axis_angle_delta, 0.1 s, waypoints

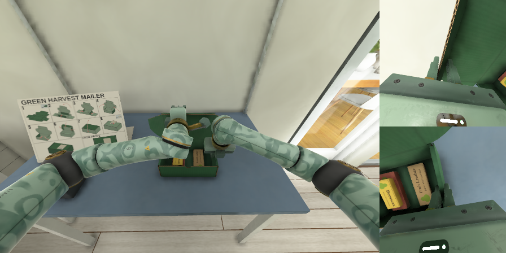R 545 -112 68, 28 0 -96, 0 -100 -1, 9. L 613 35 250, 98 -1 -19, -19 -1 -98, 20. Base. Head 0 39. Camera 185 0 525, 78 0 -63, 0 -100 0

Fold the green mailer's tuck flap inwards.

right position: 0.0 0.0 0.1; rotation: -0.13 -0.56 -0.82 0.5; gripper: 0.7
left position: -0.3 0.1 -1.5; rotation: 0.00 -1.00 0.00 18.8; gripper: 1.6
base: 0.0 0.0 0.0
head: 0.1 0.0
